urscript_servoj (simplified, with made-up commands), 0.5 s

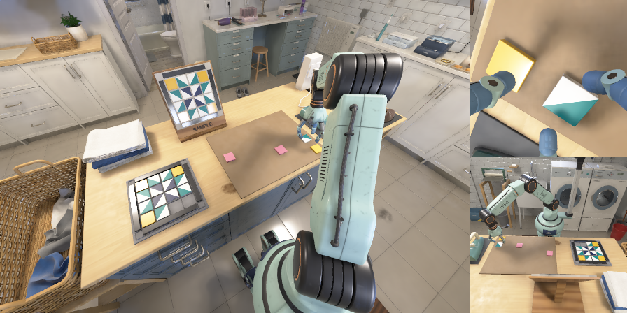R joints 44 38 76 -3 71 -40, 345 -407 57, -26 2 -97, 96 -6 -26, 66, tips 0 -41 147, 36 20 147, -36 20 147. Torso joints 222. Base. Camera 41 174 602, 53 -29 -79, -48 -88 0
servoj([0.7732, 0.6564, 1.3245, -0.0489, 1.2402, -0.6924])
rq_move(137)
set_thumb([0.000, -0.041, 0.147])
set_index([0.036, 0.020, 0.147])
set_middle([-0.036, 0.020, 0.147])
set_torso([0.222])
set_base([0.000, 0.000, 0.0000])

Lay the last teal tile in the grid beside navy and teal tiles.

servoj([0.7750, 0.6641, 1.3218, -0.0538, 1.2291, -0.6922])
rq_move(136)
set_index([0.035, 0.020, 0.147])
set_base([0.000, 0.000, -0.0001])
